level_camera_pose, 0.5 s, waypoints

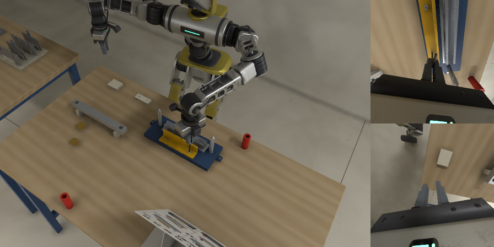R -363 947 1233, 0 100 0, -11 0 -99, 20. L 32 1009 751, 0 100 0, 81 0 59, 4. Base. Camera 1119, 1 77 64, 100 -1 0
R409737558500600500489500401020 L508752438500600500581500559004 B500500500

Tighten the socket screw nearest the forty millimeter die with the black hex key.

L508752438500600500589500455000
